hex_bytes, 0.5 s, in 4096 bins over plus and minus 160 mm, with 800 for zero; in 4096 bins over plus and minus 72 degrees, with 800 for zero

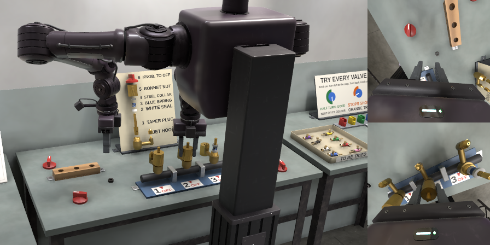R 63 791 1568, 0 100 0, 99 0 11, 36. L -205 740 1480, 0 100 0, -6 0 100, 32. Base. Camera 896, 2 40 92, 100 -6 0

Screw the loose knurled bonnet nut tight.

8027F67F6800801E94BAB800800800800800800B56800800800
